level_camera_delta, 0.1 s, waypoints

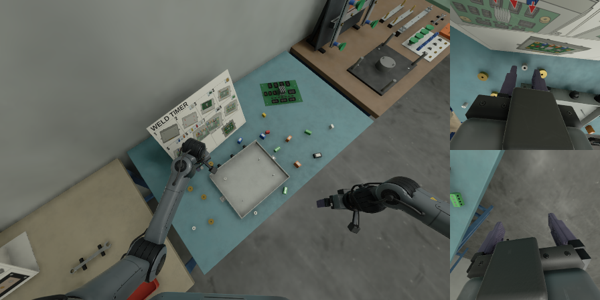R 443 778 61, 0 100 0, 100 0 -3, 94. L -112 817 239, 0 100 0, 78 0 62, 34. Base. Camera 1714, 0 93 36, 100 0 0

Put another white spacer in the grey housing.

R500500501 L500511500500500500500 B500500500
